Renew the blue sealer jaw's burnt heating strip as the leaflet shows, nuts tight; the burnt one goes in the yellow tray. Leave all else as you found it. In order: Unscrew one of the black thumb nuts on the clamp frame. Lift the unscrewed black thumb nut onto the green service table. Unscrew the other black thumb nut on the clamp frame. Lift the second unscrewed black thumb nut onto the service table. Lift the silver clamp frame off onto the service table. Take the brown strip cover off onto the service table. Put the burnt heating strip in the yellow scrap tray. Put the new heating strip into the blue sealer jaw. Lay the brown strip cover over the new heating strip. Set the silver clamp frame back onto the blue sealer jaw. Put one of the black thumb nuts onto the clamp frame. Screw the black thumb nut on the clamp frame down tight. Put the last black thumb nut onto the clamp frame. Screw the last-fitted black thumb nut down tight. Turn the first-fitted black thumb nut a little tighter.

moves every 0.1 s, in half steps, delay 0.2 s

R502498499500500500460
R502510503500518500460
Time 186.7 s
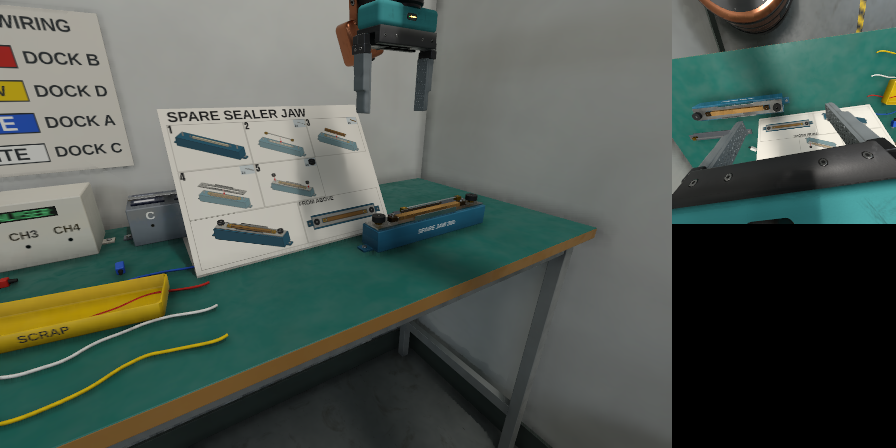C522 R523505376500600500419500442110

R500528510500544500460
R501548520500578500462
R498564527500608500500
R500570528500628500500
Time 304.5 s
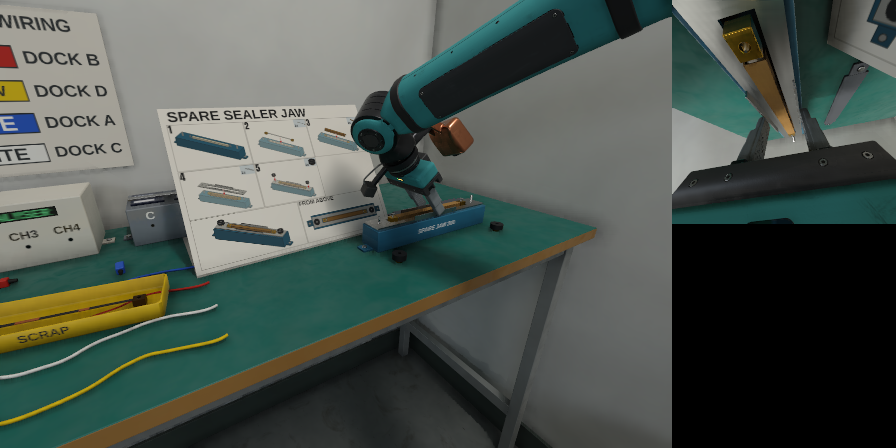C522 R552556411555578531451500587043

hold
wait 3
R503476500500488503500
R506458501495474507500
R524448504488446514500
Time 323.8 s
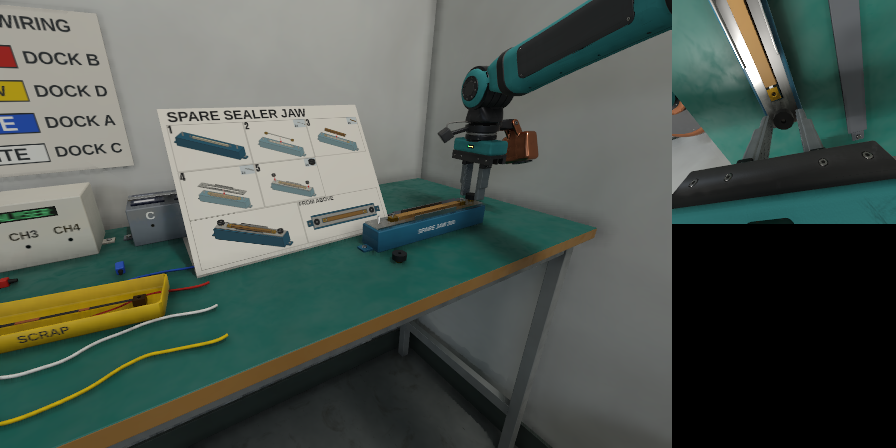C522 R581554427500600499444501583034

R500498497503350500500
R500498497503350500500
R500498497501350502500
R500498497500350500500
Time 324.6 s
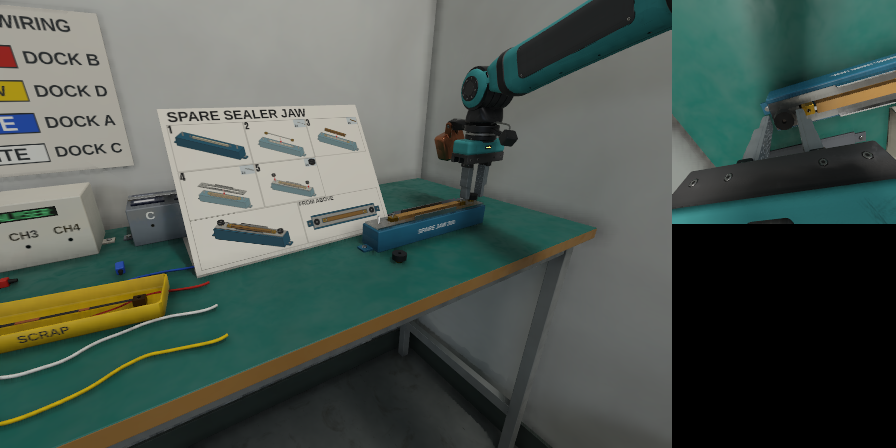C522 R580554427500600500420500440034

R499498498500350500500
R499498498500350500500
R500498500498350501500
R502498499498350501500
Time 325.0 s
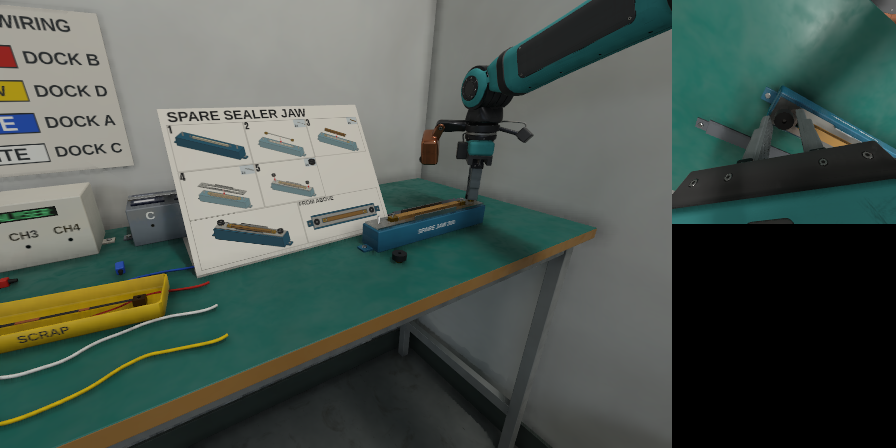C522 R580554427500600500489500401034

R502498499498350501500
R500498497500350500500
R500498497500350500500
R500498497500350500500
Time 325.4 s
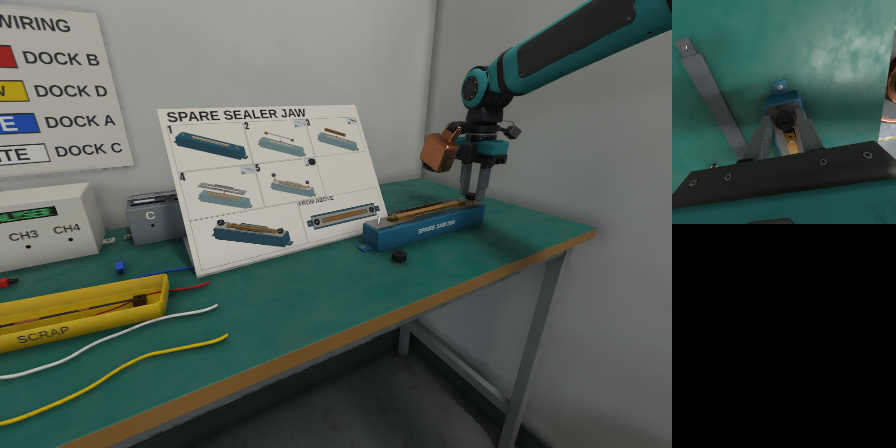C522 R580554427500600500572500431034

R499498498500358500500
R499496498500396500500
R499496498500440500500
hold
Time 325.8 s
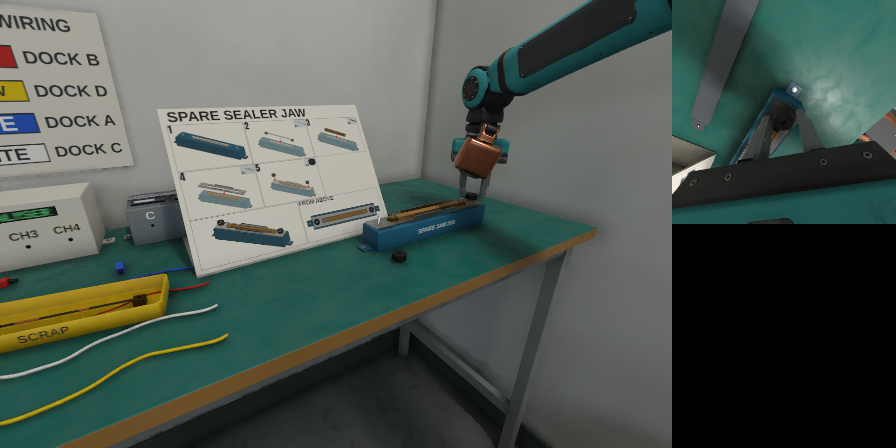C522 R580554427500600500599500490034

hold
hold
hold
R500498497500508500483
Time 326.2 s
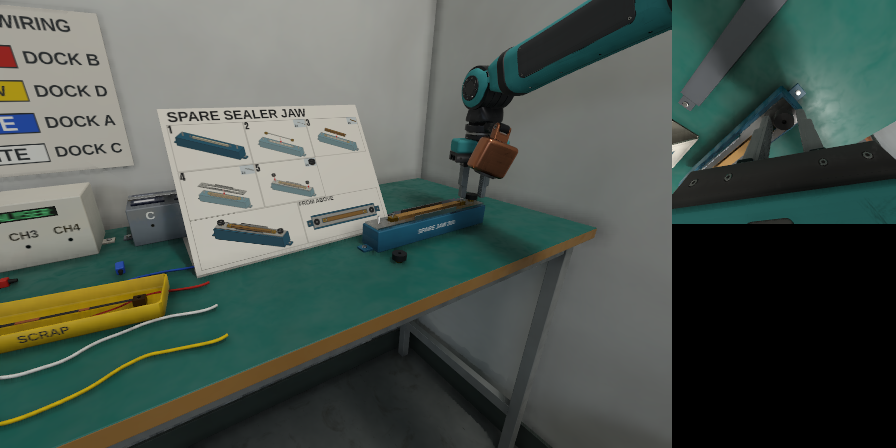C522 R580554427500600500600500500034

R500498497500522500500
R500498497500560500500
R500498497500598500500
R500498497500630500500
R500498497500644500500
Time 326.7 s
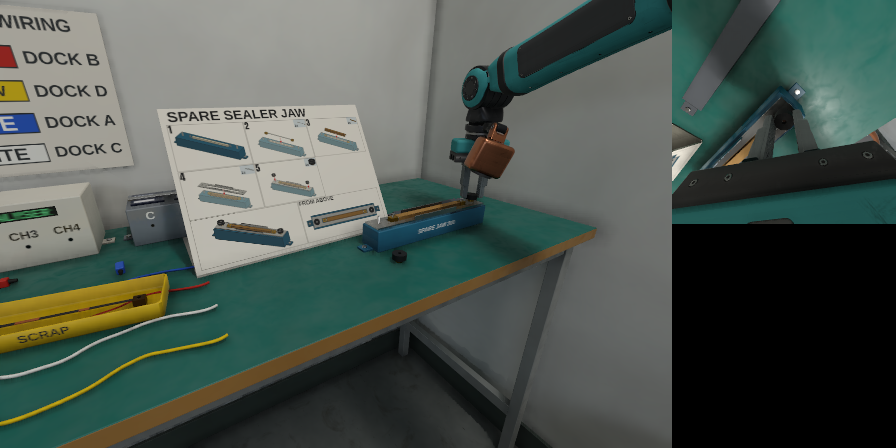C522 R580554427500600500599500483026

R500498497500648500500
R500498497500650500500
R499498498500650500500
R499498498500650500500
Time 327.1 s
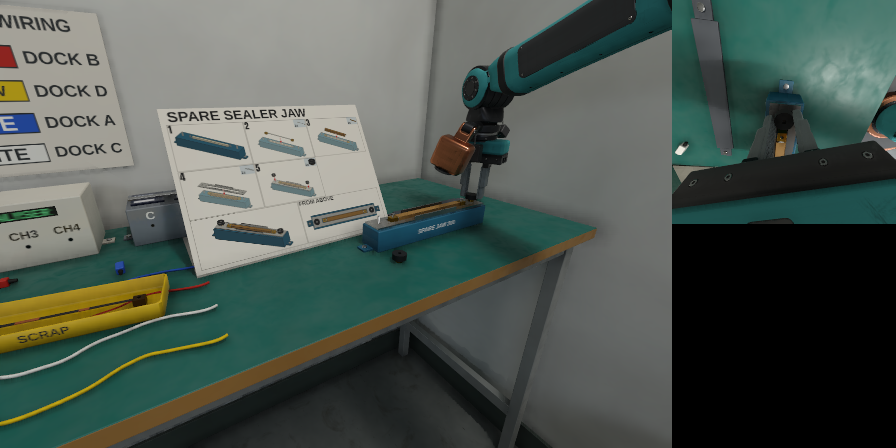C522 R580554427500600500560500420026

R499498498500650500500
R499498498500650500500
R499498498500650500500
R499498498500650500500
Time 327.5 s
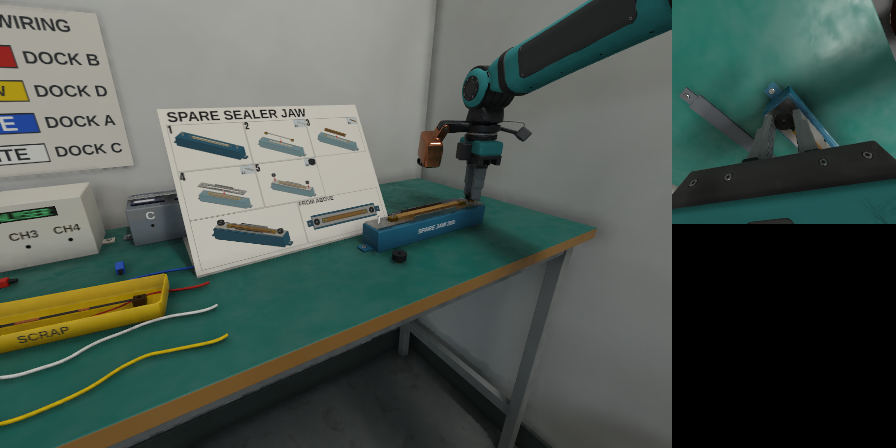C522 R581554427500600500473500404026

R500498500500650500500
R500498500500650500500
R500498500500650500500
R500498500500650500500
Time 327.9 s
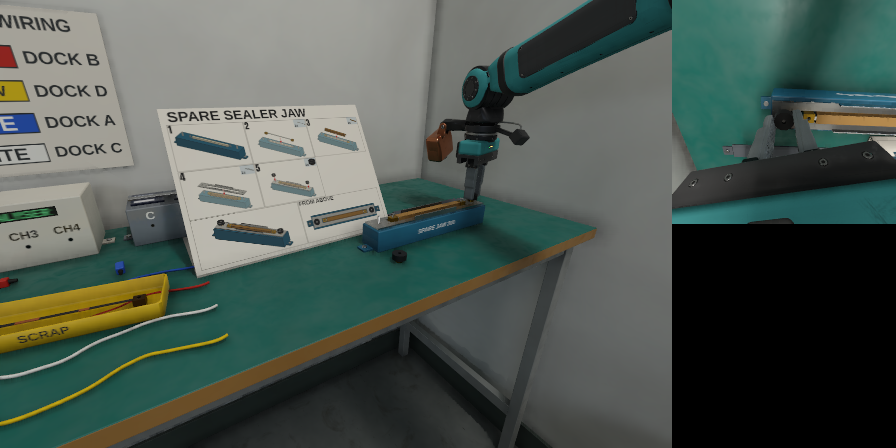C522 R580554427500600500417500445026

R500498500500650500500
R500498500500650500500
R500498500500650500500
R500498500500650500500
